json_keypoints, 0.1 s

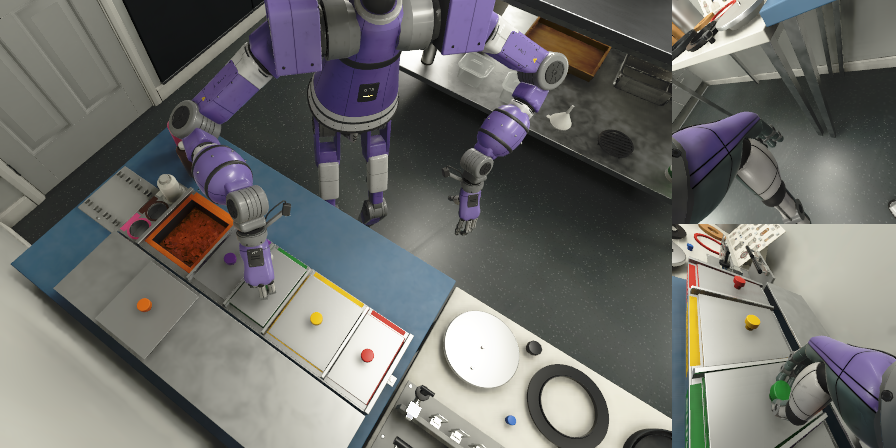R 463 -335 967, 0 -4 -100, 100 -2 0, 22, tips 16 31 123, 24 68 125, 6 67 124, -10 42 56. L 273 279 750, -25 0 -97, -97 1 25, 96, tips 15 12 123, 21 -106 124, 4 -106 125, -13 -107 122. Base. Camera 793 -260 1894, -43 11 -89, 19 98 3
{"right": {"points": [463.0, -330.3, 1087.4, 442.5, -334.5, 967.4, 484.3, -335.5, 967.6], "thumb": [15.5, 30.7, 123.2], "index": [23.8, 68.1, 124.9], "middle": [5.6, 66.8, 124.5], "ring": [-9.8, 42.2, 56.2]}, "left": {"points": [302.8, 279.0, 866.5, 217.0, 279.3, 764.5, 329.4, 278.6, 735.9], "thumb": [15.1, 12.0, 123.1], "index": [21.1, -105.7, 124.2], "middle": [4.0, -106.2, 125.3], "ring": [-12.5, -106.9, 121.5]}, "base": [0.0, 0.0, 0.000]}

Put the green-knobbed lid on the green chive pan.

{"right": {"points": [462.7, -329.7, 1079.3, 449.2, -335.6, 959.5, 476.0, -336.1, 959.5], "thumb": [15.5, 43.7, 119.2], "index": [22.8, 60.1, 122.9], "middle": [6.6, 60.8, 122.5], "ring": [-9.8, 43.2, 55.2]}, "left": {"points": [302.8, 279.0, 866.6, 217.0, 279.2, 764.6, 329.4, 278.5, 736.0]}}
